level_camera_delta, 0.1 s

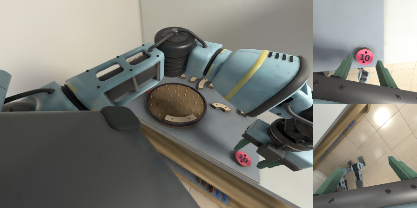R 375 226 -202, 0 100 0, 47 0 -88, 110. L 292 349 105, 1 100 0, 63 -1 -77, 56. Base. Head 52 47. Camera 407, 0 73 68, 100 0 0

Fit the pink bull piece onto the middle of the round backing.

R500500500 L499518500
